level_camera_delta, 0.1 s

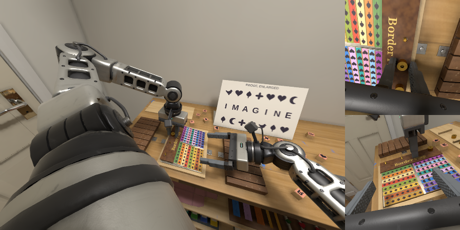R 127 348 258, -85 34 39, 42 0 91, 110. L 2 390 364, 0 100 0, -91 0 40, 26. Base. Head 57 38. Camera 434, 0 62 79, 100 0 0

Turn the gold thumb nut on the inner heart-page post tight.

L500500500500445500500 B500500500
